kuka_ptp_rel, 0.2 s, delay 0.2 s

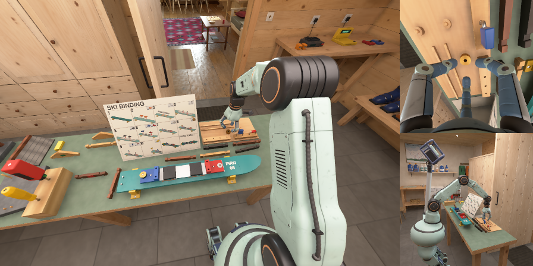R joints 5 37 87 1 48 -143, 546 -54 65, -1 0 -100, -74 67 0, 40, tips 0 -28 146, 25 14 147, -24 14 146. Torso joints 283. Base. Head -9 52. Camera 47 199 678, 61 -9 -78, -15 -99 0

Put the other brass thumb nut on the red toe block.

PTP_REL {A1 0.01, A2 0.22, A3 0.00, A4 0.00, A5 -0.22, A6 -0.01}
GRIP(40.2)
